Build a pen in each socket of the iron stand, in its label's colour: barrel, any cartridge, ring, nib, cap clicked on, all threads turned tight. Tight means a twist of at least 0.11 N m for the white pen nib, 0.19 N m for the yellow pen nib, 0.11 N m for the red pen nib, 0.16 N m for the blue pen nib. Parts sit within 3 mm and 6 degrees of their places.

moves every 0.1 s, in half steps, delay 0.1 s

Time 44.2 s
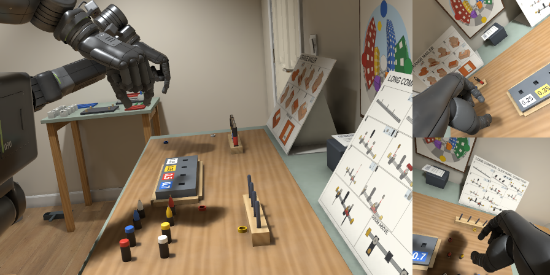C514 R464525444512598518594494467013t515527625i515566625m506544574r490540566l479539560e383475384 L462533541500600500400500500014t515473625i515433626m506456574r490460566l479461560e418513613

R491478431529536490500e442528466
R490480433532536489500e442534464
R487482433534536489500e442542464
R486488435536534490500e446548465
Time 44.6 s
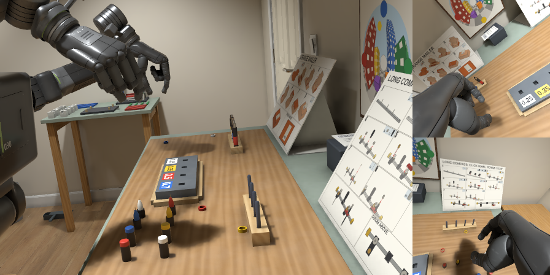C514 R463521430525591534582498443013t515527625i515566625m506544574r490540566l479539560e372481377 L462533541500600500400500500014t515473625i515433626m506456574r490460566l479461560e418513613

R486494438535530492500e451554466
R485500442533524493500e457560468
R486508448529520495500e464568468
R487514456525514497500e475572470
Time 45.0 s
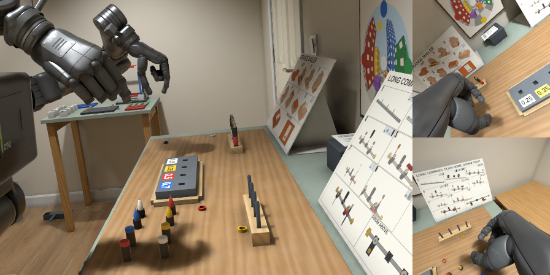C514 R461520418538578549570511429013t515527625i515566625m506544574r490540566l479539560e361493369 L462533541500600500400500500014t515473625i515433626m506456574r490460566l479461560e418513613

R490522464521508499500e487574474
R494526475519502502500e498574478
R497532488516496503500e508578481
R502532501513490503500e515572484
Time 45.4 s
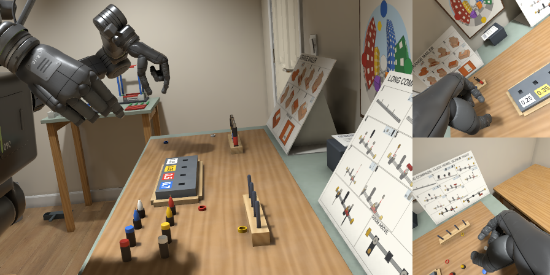C514 R459524411540570559567522429013t515527625i515566625m506544574r490540566l479539560e358508363 L462533541500600500400500500014t515473625i515433626m506456574r490460566l479461560e418513613

R507532516509486502500e528570487
R510530529506482502500e542564490
R513528544503478503500
R515522555500474503500e562550499
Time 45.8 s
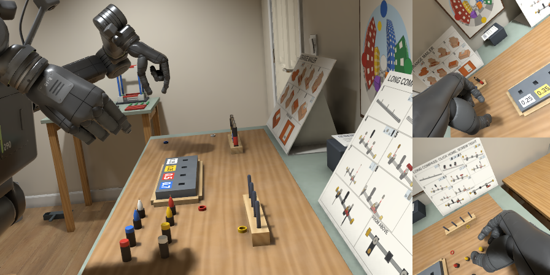C514 R460531415532566568574527438013t515527625i515566625m506544574r490540566l479539560e363523361 L462533541500600500400500500014t515473625i515433626m506456574r490460566l479461560e418513613

R516520564497472503500e569540504 Le500498503
R515512571494470501500e575528509
R514508575490468500500e577516513
R511504578487468500500e576506514
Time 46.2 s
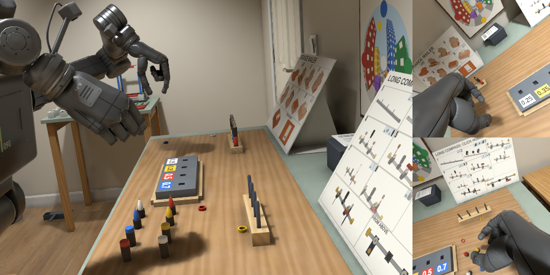C514 R463535428517568571584527453013t515527625i515566625m506544574r490540566l479539560e377531362 L462533541500600500400500500014t515473625i515433626m506456574r490460566l479461560e418513613

R509500579483468499500e573490518
R503498577480470497500e569478522
R501496572477470497500e565470524
R497496567475472496500e560466525
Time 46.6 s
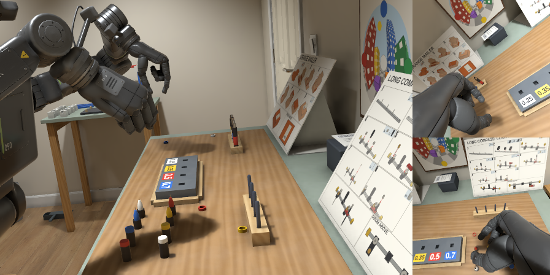C514 R464536444503577564593521470013t515527625i515566625m506544574r490540566l479539560e392530366 L462533541500600500400500500014t515473625i515433626m506456574r490460566l479461560e419514613

R497496562473474496500e559460529
R495496555471476495500e550452530
R494492546471478495500e542444531
R493494538469482493500e535446530 Le500498500
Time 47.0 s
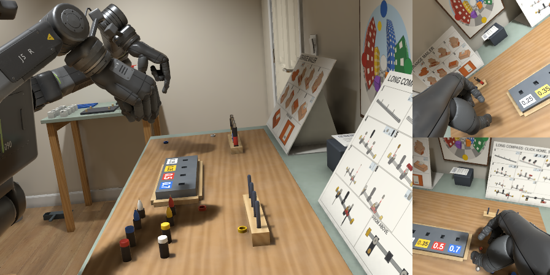C514 R463536455495588547598514485013t515527625i515566625m506544574r490540566l479539560e404522371 L462533541500600500400500500014t515473625i515433626m506456574r490460566l479461560e418513613

R493494531469484493500e531446532
R494494526471486495500e524450527
R495492519471488495500e516446525
R496492515474490494500e510448523
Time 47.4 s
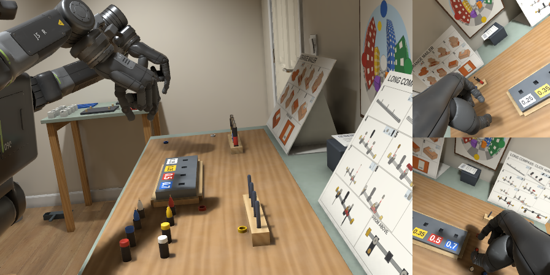C514 R462535460495596527600507494013t515527625i515566625m506544574r490540566l479539560e410511378 L462533541500600500400500500014t515473625i515433626m506456574r490460566l479461560e418514613

R495494509477492494500e508456525
R496492505478494495500e505462519 L497498500
R497492503481494495500e502464520
R497492503483496496500e502468517
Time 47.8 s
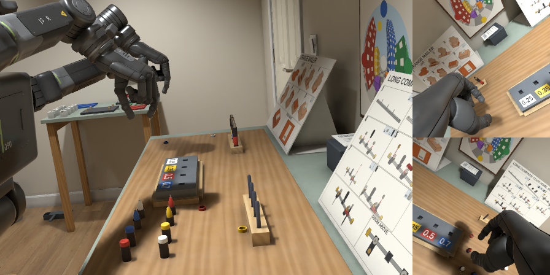C514 R462534461497599510600503498013t515527625i515566625m506544574r490540566l479539560e412501383 L462533541500600500400500500014t515473625i515433626m506456574r490460566l479461560e418514613

R497494500485498496500e500474513
R497494500490498497500
R497496500494498498500
R498498499496500499500
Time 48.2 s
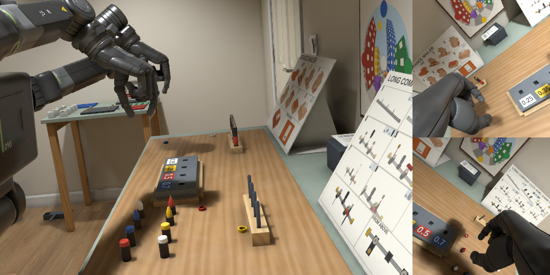C514 R462533461500600501600500500013t515527625i515566625m506544574r490540566l479539560e412496386 L462533541500600500400500500014t515473625i515433626m506456574r490460566l479461560e418514613

hold
R497498500500500500500
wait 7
L500500503
L520510516
